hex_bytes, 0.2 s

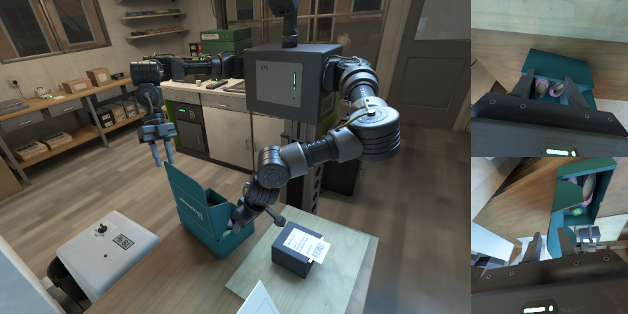R -262 395 655, 17 87 -47, 71 22 67, 32. L -21 588 552, -29 91 30, -72 0 -69, 60. Base. Camera 1500, -4 52 86, 100 8 0

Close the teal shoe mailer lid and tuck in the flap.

6BA7DE92488887D793B5382380484C800800800749800800800
